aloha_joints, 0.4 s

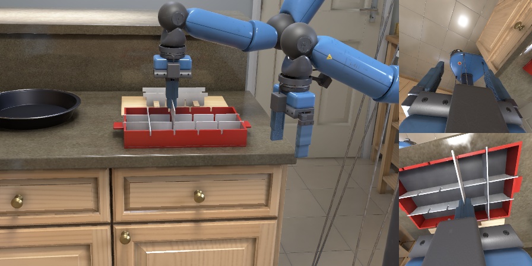R joints 0 28 77 0 -105 -75, 598 -213 90, 0 0 -100, 97 -25 0, 2. L joints -14 5 109 0 -115 14, 444 124 86, 0 0 -100, 0 -100 0, 94. Torso joints 819. Base. Camera 1043 1051 507, -36 -86 -35, -93 37 3
[-0.247, 0.094, 1.905, 0.000, -1.999, 0.247, 1.00, -0.005, 0.484, 1.352, 0.001, -1.835, -1.310, 0.02, 0.819, 0.000, 0.000, 0.000]

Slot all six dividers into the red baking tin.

[-0.247, 0.094, 1.904, 0.000, -1.998, 0.247, 1.00, -0.005, 0.480, 1.322, 0.001, -1.800, -1.309, 0.00, 0.819, 0.000, 0.000, 0.000]
